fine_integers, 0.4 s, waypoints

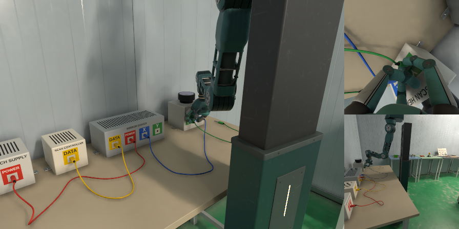R 460 -135 872, 53 8 -84, 83 13 54, 21, tips 0 29 106, 10 6 148, -13 8 149. Base. Camera -492 544 1324, 81 -48 -33, -51 -86 0
46028,-13501,87165,17559,20614,6012,2076,0,2929,10605,1014,585,14783,-1304,753,14922,0,0,0

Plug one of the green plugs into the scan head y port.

45669,-13630,87186,17438,20580,6104,560,0,2914,10587,-748,-435,13539,163,-70,14062,63,0,17
